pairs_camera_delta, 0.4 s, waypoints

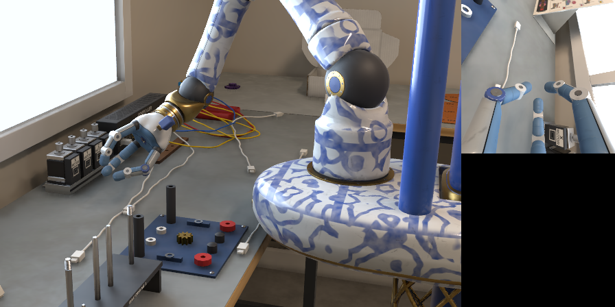R -234 29 1329, -64 63 -44, -76 -57 31, 26, tips 0 -21 147, 18 11 146, -18 11 147. Base. Camera 527, 2 -95 -31

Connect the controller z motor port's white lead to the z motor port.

position x=-15 y=+68 z=-133 rotation rx=+4.2 ry=-23.5 rz=-9.4 grip=+1 thumb thumb_x=+0 thumb_y=+1 thumb_z=+0 index index_x=+0 index_y=-1 index_z=+0 middle middle_x=+1 middle_y=+0 middle_z=+0 | base forward=+0 left=+0 turn_left=+0.0
